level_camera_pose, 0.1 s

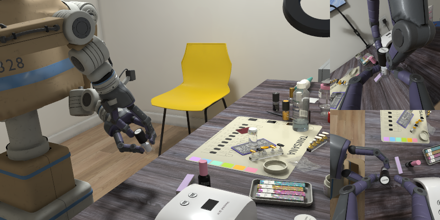R -97 343 884, 34 91 25, 78 -12 -61, 42, tips 0 -30 146, 0 29 147. L -86 382 900, 61 34 -71, -78 42 -47, 17, tips 0 17 145, 0 -17 146. Camera 496, -3 31 95, 100 9 0
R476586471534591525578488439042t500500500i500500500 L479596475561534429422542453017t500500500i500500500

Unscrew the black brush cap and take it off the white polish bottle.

R476587471534591525578487439042 L478596475561534429422542453002t500472485i500542473
